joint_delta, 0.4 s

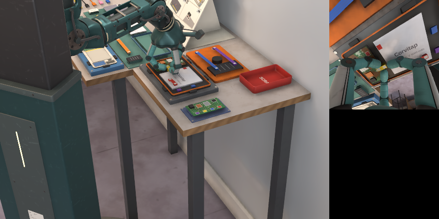R joints 23 -9 104 10 -56 165, 373 -109 19, 0 0 -100, -98 18 0, 17, tips 0 -17 136, 14 8 136, -15 8 136. Torso joints 770. Base. Camera -898 -745 836, 74 38 -56, 44 -90 -4

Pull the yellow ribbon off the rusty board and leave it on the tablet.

R501500497501502498489t500508501i494496500m501499501 B500500500
